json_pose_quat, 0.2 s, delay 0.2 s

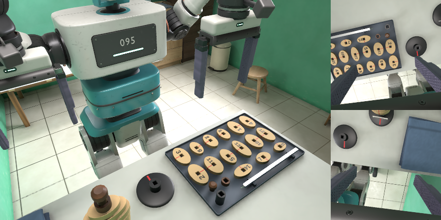R 300 -290 357, 0 0 -100, 0 -100 0, 128. L 423 124 388, 0 0 -100, -7 -100 0, 128. Base. Camera 750 -251 672, -68 42 -60, 54 84 -2
{"right": {"position": [0.300, -0.290, 0.357], "rotation": [0.001, -1.000, 0.000, 0.000], "gripper": 0.128}, "left": {"position": [0.423, 0.124, 0.388], "rotation": [0.001, 0.999, -0.037, 0.001], "gripper": 0.128}, "base": [0.000, 0.000, 0.000]}

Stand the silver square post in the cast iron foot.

{"left": {"position": [0.429, 0.135, 0.374], "rotation": [-0.013, 0.995, 0.092, 0.032]}}
